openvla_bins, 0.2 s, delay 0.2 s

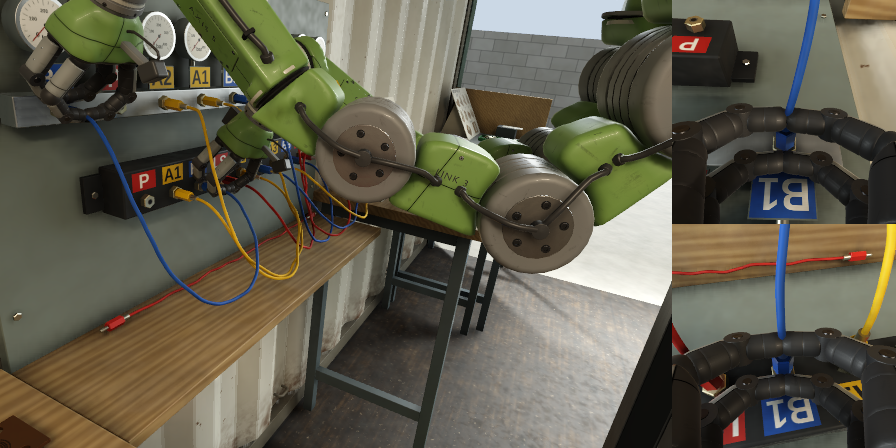R -212 -61 773, -60 70 38, -41 13 -90, 0, tips 18 -5 128, 18 5 128, -18 5 132, -18 -4 132. L -318 -134 543, -56 66 50, -42 29 -86, 0, tips 18 7 128, 18 -5 129, -18 -5 131, -18 5 131. Base. Camera 452, 10 -93 -36

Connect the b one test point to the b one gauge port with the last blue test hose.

126 128 130 128 128 128 0 128 128 128 128 128 128 128 128 128 128 128 128 128 128 128 128 128 128 0 128 128 128 128 128 128 128 128 128 128 128 128 128 128 128
